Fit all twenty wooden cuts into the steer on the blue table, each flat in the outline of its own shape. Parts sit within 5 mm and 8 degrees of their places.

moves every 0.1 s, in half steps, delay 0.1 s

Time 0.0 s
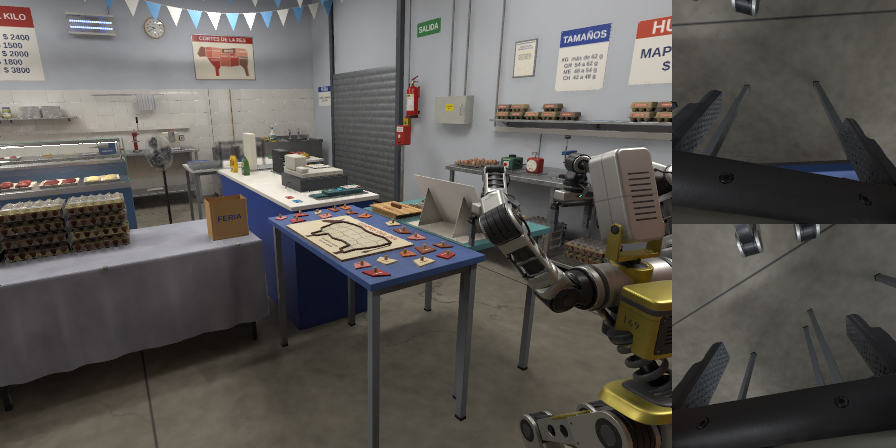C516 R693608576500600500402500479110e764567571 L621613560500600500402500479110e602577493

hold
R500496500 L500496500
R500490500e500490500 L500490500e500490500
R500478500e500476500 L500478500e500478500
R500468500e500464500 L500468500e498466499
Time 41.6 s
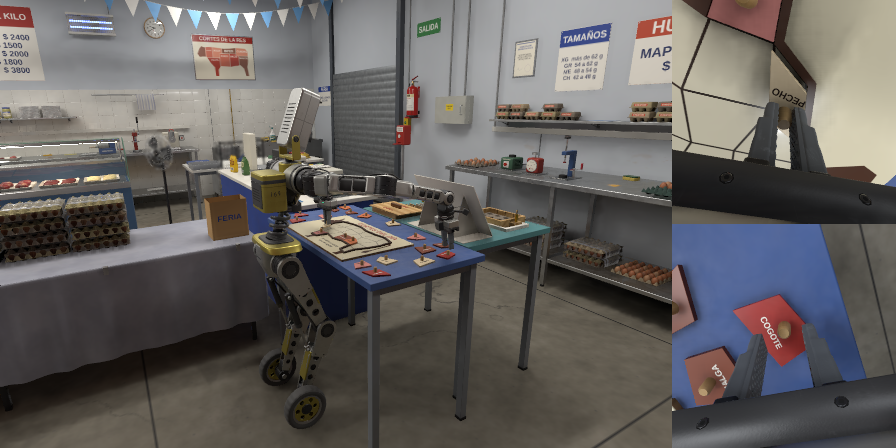C516 R618651661513599504531499405034e547579631 L488652767500600500434500575012e450589828

R502514501 L500506500
R504530501502500501500 L500512500
R502532501 L500514500
R500526500 L497512501
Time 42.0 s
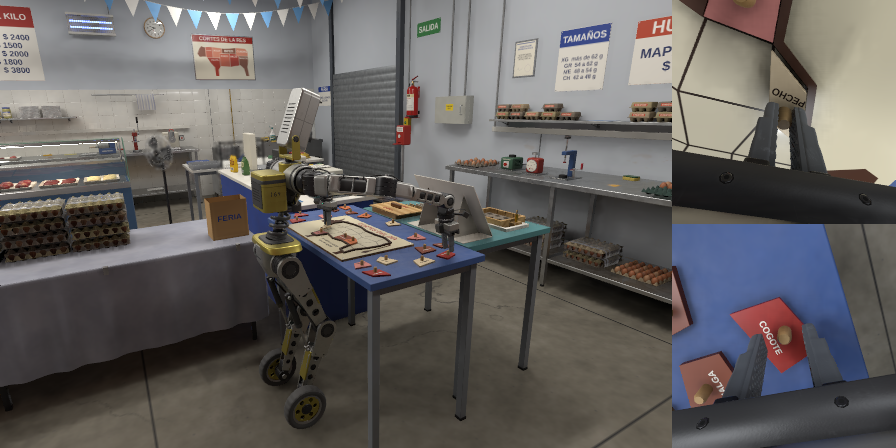C516 R618655662513599504531500405034e547580632 L488654767500600500434500575012e450590828

R500516500 L496510500500502500500
R500510500 L498506499
hold
hold
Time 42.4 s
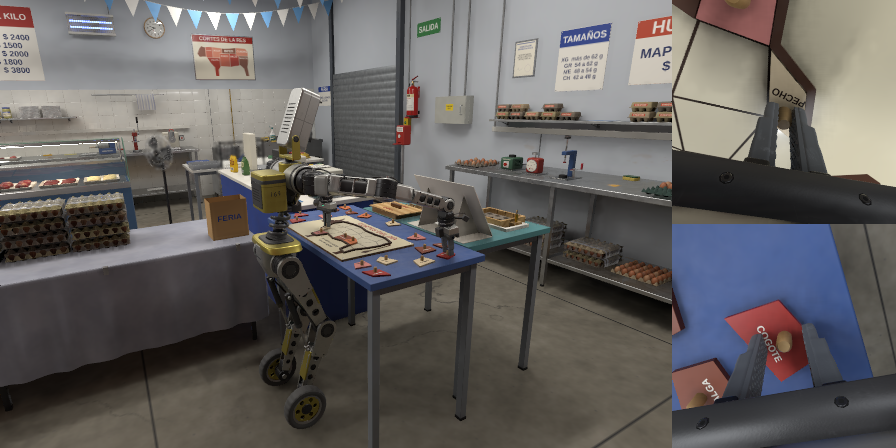C516 R618658662513599505531500405034e548582633 L488655767500600500435500576012e450591828

R500500500500500500466 L500500500500500500522
hold
hold
hold
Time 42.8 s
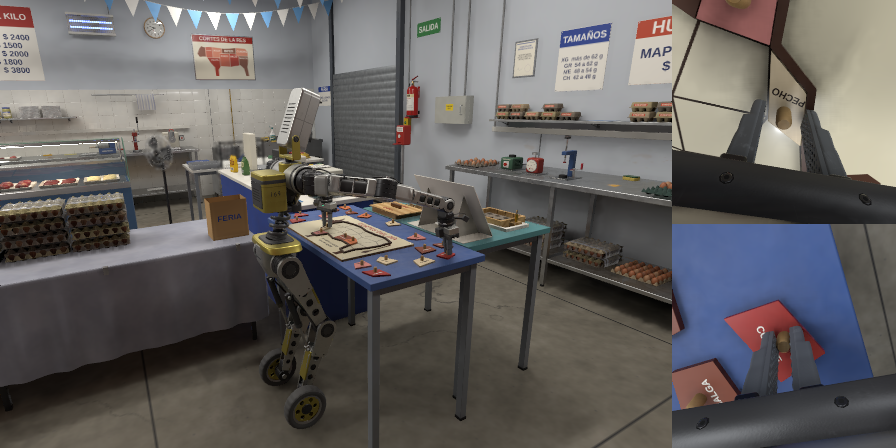C516 R618658662513599505531500405012e548582633 L488655767500600500435500576034e450591828

R500496500 L500496500
R500472500 L500474500
R497446503e496468488 L499454504e497488501
R483430517500494500500 L490456520e476468512
R466432536498486499500 L475470540e445468519
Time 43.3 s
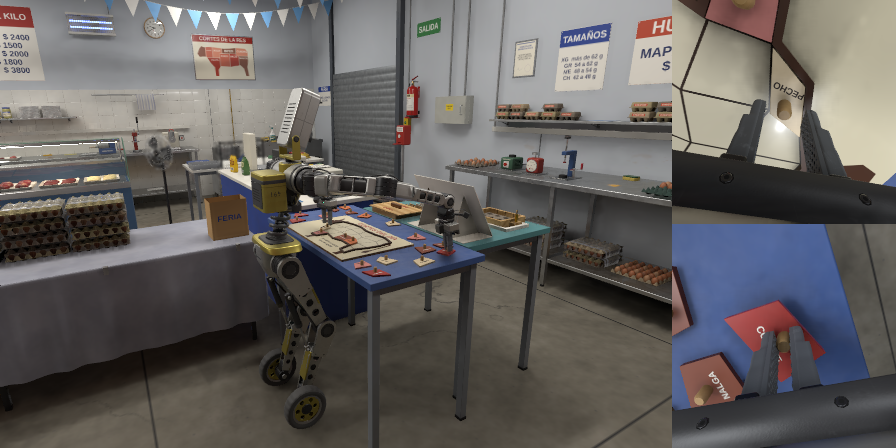C516 R618653662513599505531500405012e547579631 L488650767500600500435500576034e450589828

R448456559498480499500 L463484560
R433484575500474500500 L454496576500502500500
R429498581502472501500 L448500582
R427500579501472503500 L442500580500502500500
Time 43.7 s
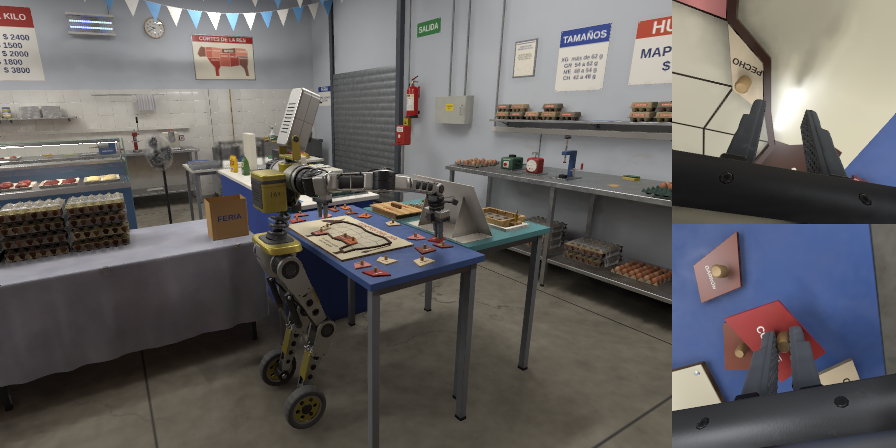C516 R608643673513599506544499410012e545573627 L481646779501600500435501576034e432584833

R427500580499472502500 L437500576
R429500581500470500500 L433500575501502503500
R429500581500470500500 L428502572501502503500
R429500581502472501500 L423502568500502500500
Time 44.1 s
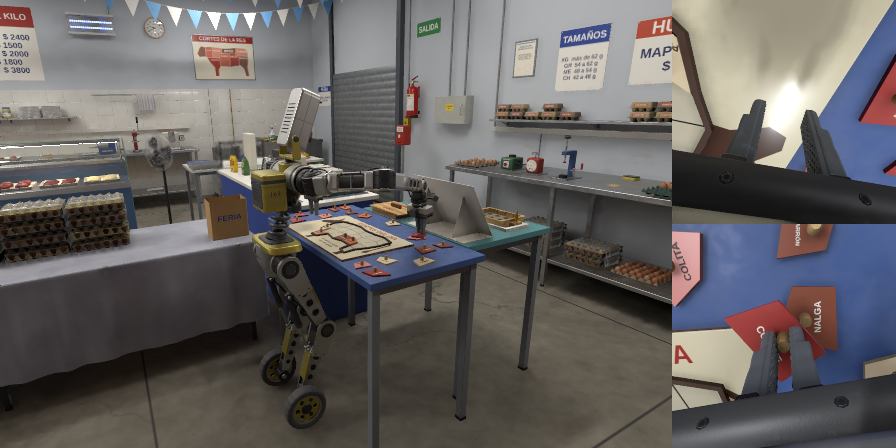C516 R593643691511599508562499422012e546572629 L468646796500600500436501577034e404581830

R429500581502472501500e515492538 L419500567500502500500
R427500580500472500500e516488547 L418502564502502501500e401490434
R427500579499472502500e515490549 L430520552502502501500
R429500579499472502500e514492555 L446534537
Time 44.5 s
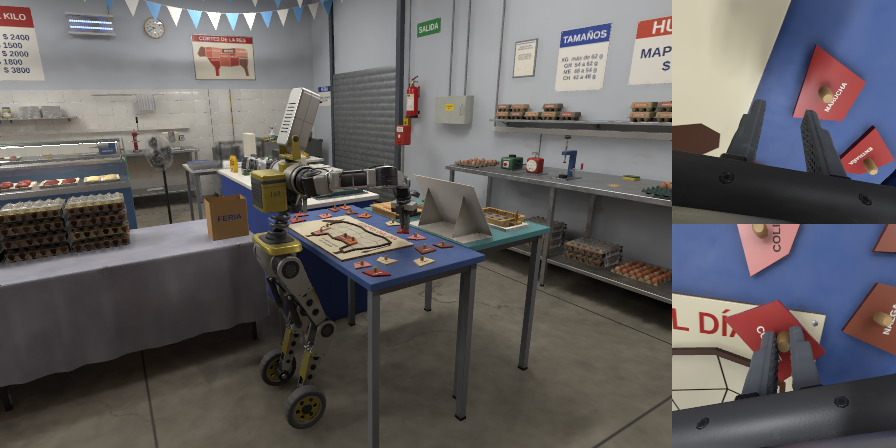C516 R577643708510599511577499437012e549570637 L451646810500600500437501578034e380578817

R429500581502470501500 L470526520
R429500581502470501500 L490510509
R429500579500472500500
R429500579500472500500
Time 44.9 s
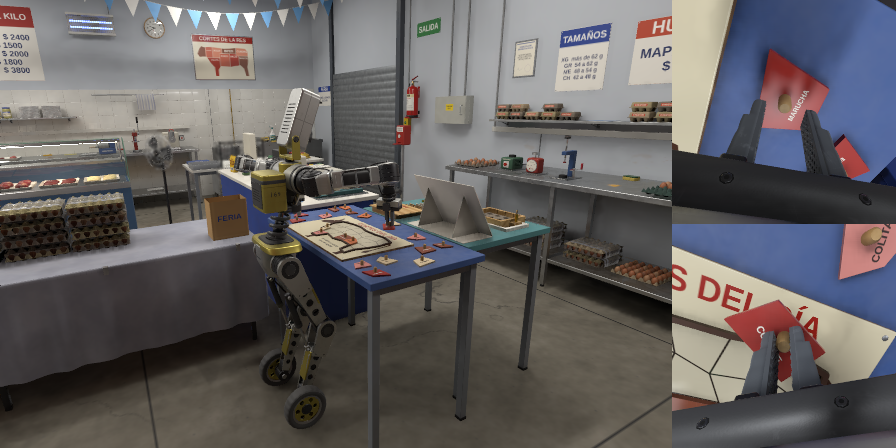C516 R560643728506599512590500457012e552569653 L443651816500600500438500578034e374577812

R427500580500472500500 L501500498500502500500
R427500580502472501500e497498583
R429500579502472501500e492498585
R429500579500472500500e486504587
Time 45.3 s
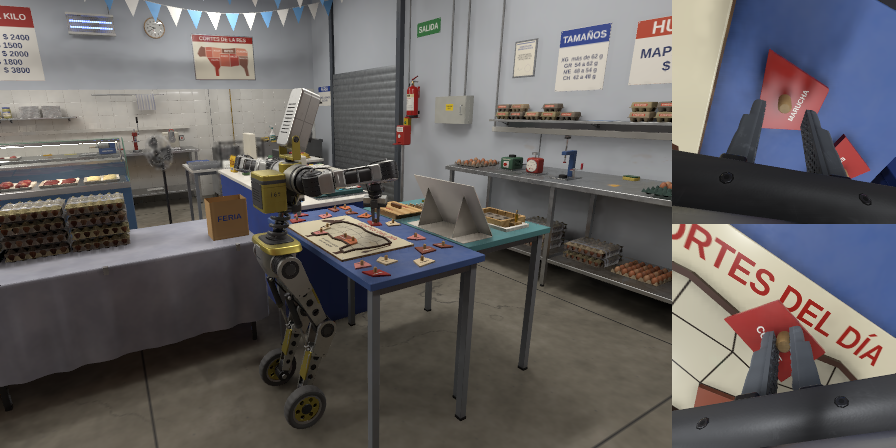C516 R547643743504599513597500474012e552569666 L443651815500600500438500579034e374577812

R429500581500470500500e482504583
R429500581502470501500
R429498579502472501500
R427500579500472500500
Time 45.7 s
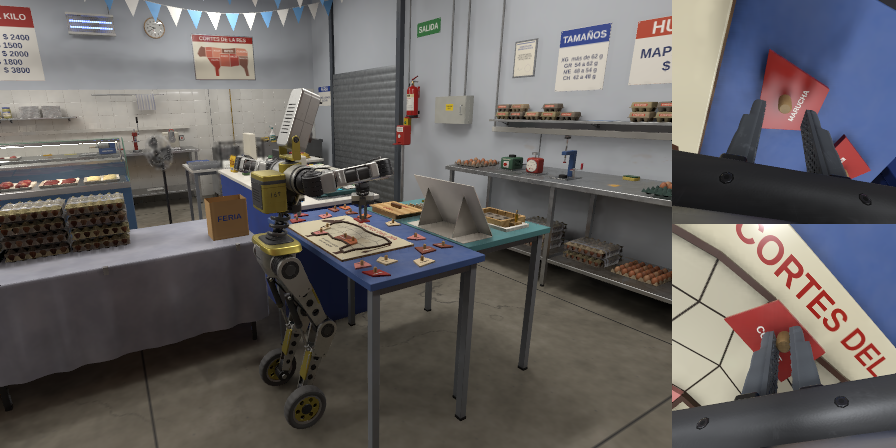C516 R530643762500599514600500498012e547570690 L443651815500600500438500579034e374578812

R429500581500472500500
R430502578500472500500
R442510565502476501500
R457520547503482499500
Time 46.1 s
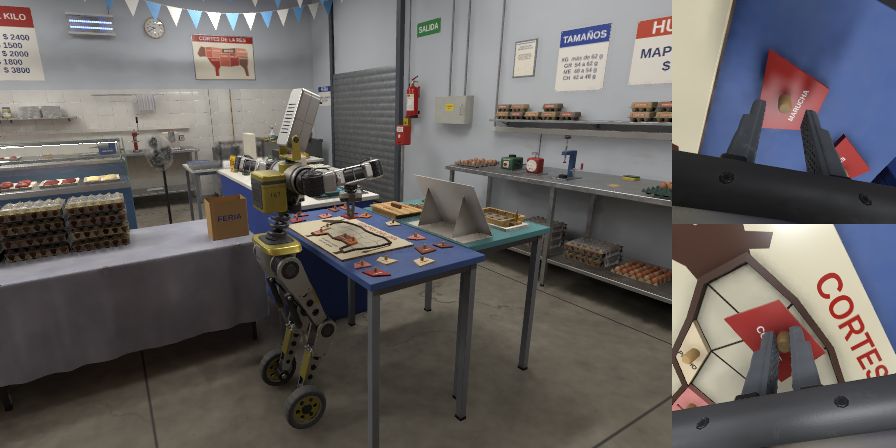C516 R515644779497599513598500519012e538574706 L443651815500600500438500579034e374578812

R477536525
R492546510
R500532500
R503512499
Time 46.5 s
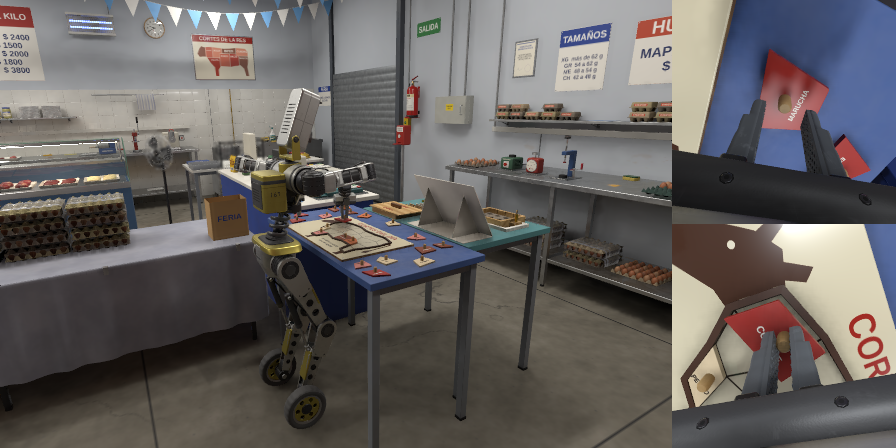C516 R510650784497599513597500524012e535578710 L443651815500600500438500579034e374578812

hold
hold
R500506500499500502500 L499514502
R500512500 L497528501
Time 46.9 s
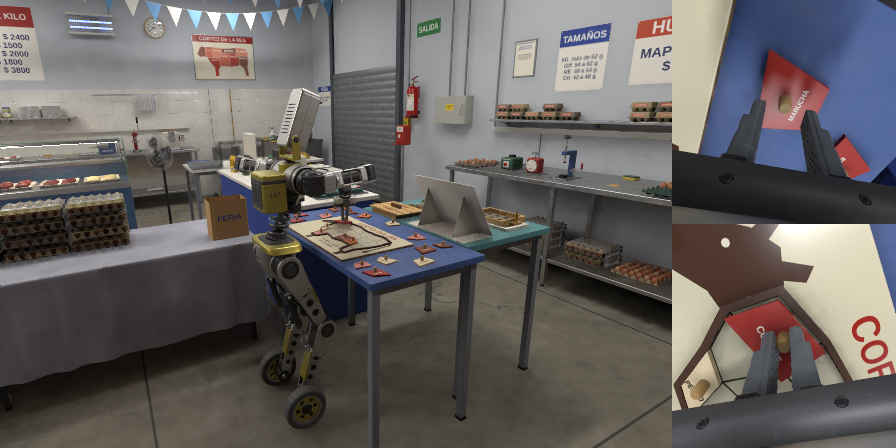C516 R511652784497599514597500524012e535579710 L443652815500600500438500579034e374578812

R499514502 L498530499499498502500
R500512504 L500524500
R501510503 L502516501500500500500
R502506501 L500510500
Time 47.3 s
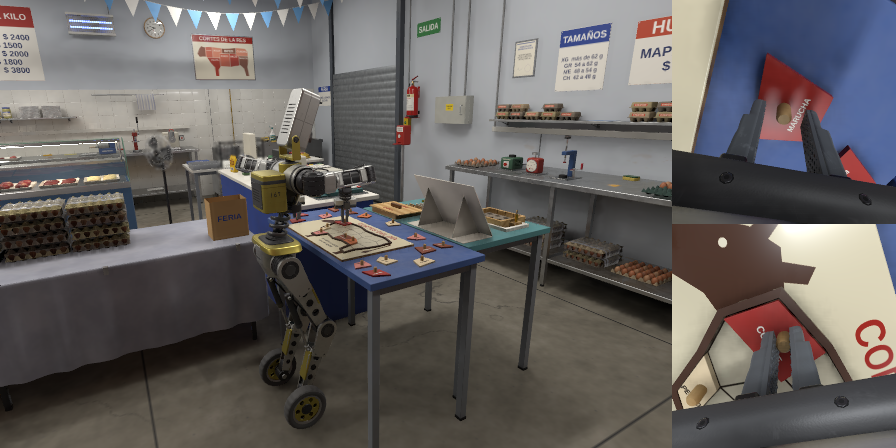C516 R511654784496599513597500525012e534581711 L443657815499600500438500578034e376577814

hold
hold
hold
R500500500500500500522 L500500500500500500466
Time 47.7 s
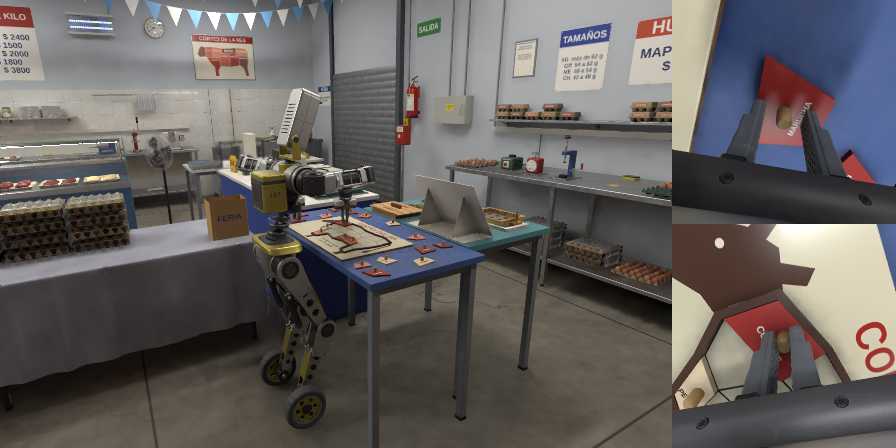C516 R511655784496599513597500524012e534581711 L443658815500600500438500578034e376577814

hold
hold
hold
R500486500 L500486500
